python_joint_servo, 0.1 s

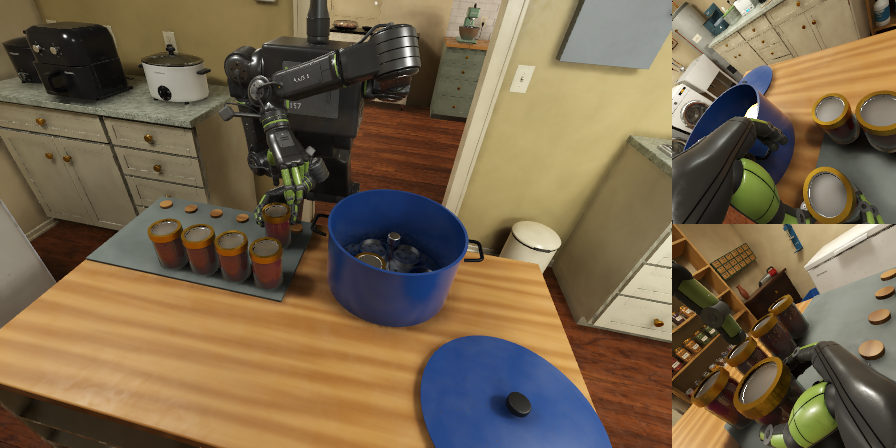R joints -5 -1 -57 111 -78 -85 148, 392 -17 76, 92 24 -31, 25 -97 -1, 61, tips 16 8 125, 23 84 125, 6 84 125, -11 43 56, -22 42 51. L joints 113 4 -108 110 84 -98 144, 405 12 181, 1 1 -100, -74 -68 -2, 82, tips 15 1 124, 24 -95 125, 6 -95 125, -10 -40 66, -21 -39 59. Torso joints 465. Base. Camera 1049 237 596, -79 -12 -60, -18 98 5
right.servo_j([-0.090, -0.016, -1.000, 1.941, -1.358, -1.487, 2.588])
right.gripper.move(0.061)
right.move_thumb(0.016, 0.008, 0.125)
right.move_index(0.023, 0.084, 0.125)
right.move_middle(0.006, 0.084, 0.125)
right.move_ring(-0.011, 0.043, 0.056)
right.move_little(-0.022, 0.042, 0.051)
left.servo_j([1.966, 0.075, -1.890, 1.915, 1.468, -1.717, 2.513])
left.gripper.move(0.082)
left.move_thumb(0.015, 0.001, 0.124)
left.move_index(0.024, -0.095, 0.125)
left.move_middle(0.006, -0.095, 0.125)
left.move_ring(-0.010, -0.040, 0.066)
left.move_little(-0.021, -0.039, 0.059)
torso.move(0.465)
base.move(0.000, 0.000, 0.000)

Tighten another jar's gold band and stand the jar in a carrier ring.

right.servo_j([-0.090, -0.014, -0.998, 1.942, -1.353, -1.485, 2.585])
right.gripper.move(0.046)
right.move_thumb(0.019, 0.043, 0.119)
right.move_index(0.022, 0.066, 0.123)
right.move_middle(0.006, 0.068, 0.122)
left.servo_j([1.764, -0.062, -1.818, 1.677, 1.517, -1.921, 2.784])
left.move_middle(0.007, -0.096, 0.125)
